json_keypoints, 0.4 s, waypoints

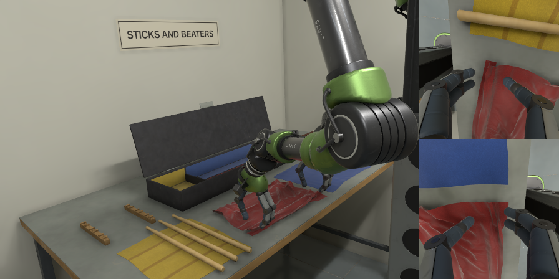R 281 -164 839, 0 0 -100, -100 0 0, 52, tips 0 -35 146, 12 34 146, -12 34 147. L 281 157 843, 0 0 -100, 100 4 0, 49, tips 0 33 145, 12 -33 146, -12 -33 147. Base. Camera -289 822 1295, 72 -65 -24, -68 -73 -8
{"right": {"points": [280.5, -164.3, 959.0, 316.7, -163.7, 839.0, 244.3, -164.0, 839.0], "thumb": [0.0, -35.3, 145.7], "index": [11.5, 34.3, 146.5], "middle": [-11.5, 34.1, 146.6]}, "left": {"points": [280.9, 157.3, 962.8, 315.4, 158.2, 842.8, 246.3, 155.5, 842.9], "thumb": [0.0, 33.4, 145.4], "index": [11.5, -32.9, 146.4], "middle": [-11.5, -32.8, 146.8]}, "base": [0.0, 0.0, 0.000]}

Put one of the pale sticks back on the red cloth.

{"right": {"points": [281.0, -170.0, 968.9, 310.0, -169.7, 848.9, 252.0, -169.4, 848.9], "thumb": [0.0, -25.8, 144.8], "index": [11.5, 27.6, 146.0], "middle": [-11.5, 27.3, 146.2]}, "left": {"points": [301.3, 179.1, 988.2, 320.9, 186.4, 868.2, 281.6, 172.9, 868.2], "thumb": [0.0, 19.7, 143.4], "index": [11.5, -21.3, 145.4], "middle": [-11.5, -20.2, 144.8]}, "base": [-0.1, 0.0, 0.000]}
